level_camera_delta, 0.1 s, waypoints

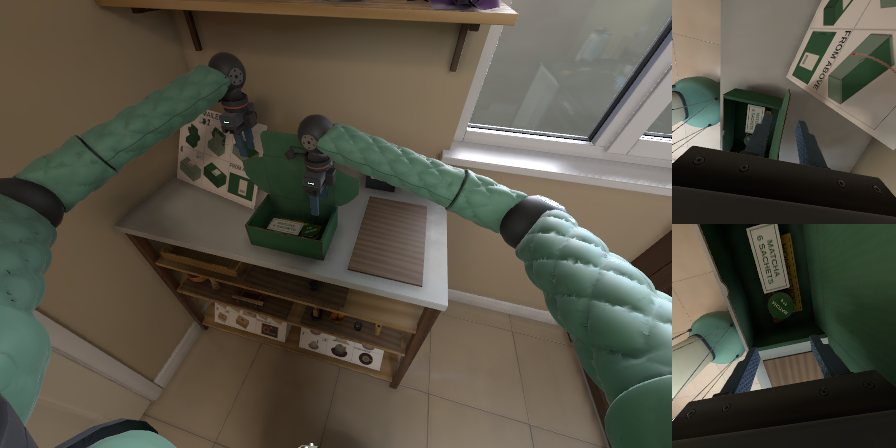R -46 503 598, 0 100 1, 27 0 96, 70. L -268 412 740, 0 100 1, 28 -1 96, 34. Base. Camera 670, 0 70 71, 100 0 0

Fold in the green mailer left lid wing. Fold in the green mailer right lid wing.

R549449489499500500500 L500500500 B500500500
